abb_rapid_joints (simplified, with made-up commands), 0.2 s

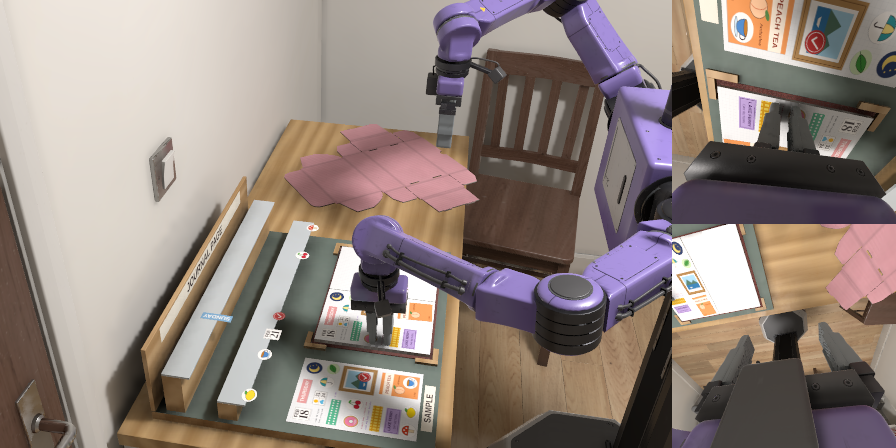R joints 143 24 58 96 106 100 -156, 459 -80 285, 0 0 -100, 0 -100 0, 94. L joints 86 54 87 91 56 106 95, 532 283 41, -7 1 -100, 100 1 -7, 16. Torso joints 726. Base. Camera 455 1256 919, 14 -82 -55, -98 -18 2
T_ROB_R: MoveAbsJ [142.9,24.1,58.0,95.5,105.5,100.4,-156.2], v10, fine, tool0;
T_ROB_R: g_MoveTo 94.0;
T_ROB_L: MoveAbsJ [86.3,53.5,86.7,91.0,56.5,105.5,94.6], v10, fine, tool0;
T_ROB_L: g_MoveTo 15.9;
Set_torso [725.7];
Set_base [0.0,0.0,0.0];

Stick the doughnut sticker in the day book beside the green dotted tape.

T_ROB_R: MoveAbsJ [142.7,23.9,58.0,95.3,105.5,100.4,-156.3], v10, fine, tool0;
T_ROB_L: MoveAbsJ [86.4,53.4,86.6,90.8,56.5,105.6,94.4], v10, fine, tool0;
T_ROB_L: g_MoveTo 16.1;
